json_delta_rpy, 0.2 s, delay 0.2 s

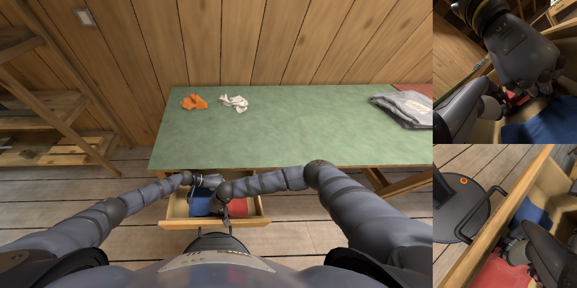R 305 -37 691, 1 -47 -88, -3 88 -47, 0, tips 14 37 125, 22 51 126, 3 51 127, -13 48 122, -28 49 109. L 409 -35 690, 1 -46 -89, -3 89 -46, 0, tips 17 -43 124, 21 -57 126, 3 -52 125, -12 -48 122, -27 -50 109. Base. Head 0 52. Camera 125 0 1453, 62 0 -79, 0 -100 0

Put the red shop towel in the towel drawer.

{"right": {"position": {"x": -0.9, "y": 1.2, "z": 2.3}, "grip": 0.23, "thumb": {"thumb_x": -0.8, "thumb_y": -15.5, "thumb_z": 2.3}, "index": {"index_x": 0.1, "index_y": 10.9, "index_z": 0.8}, "middle": {"middle_x": 0.7, "middle_y": 7.5, "middle_z": 0.4}, "ring": {"ring_x": 1.0, "ring_y": 8.0, "ring_z": -1.0}, "little": {"little_x": 0.3, "little_y": 3.1, "little_z": -0.8}}, "left": {"position": {"x": -0.1, "y": 1.1, "z": 1.3}, "grip": 0.25, "thumb": {"thumb_x": -0.8, "thumb_y": 15.3, "thumb_z": 2.4}, "index": {"index_x": -0.2, "index_y": -10.2, "index_z": 0.7}, "middle": {"middle_x": -0.4, "middle_y": -7.7, "middle_z": 0.4}, "ring": {"ring_x": 1.3, "ring_y": -2.5, "ring_z": -1.3}, "little": {"little_x": 0.2, "little_y": -7.7, "little_z": -0.2}}}
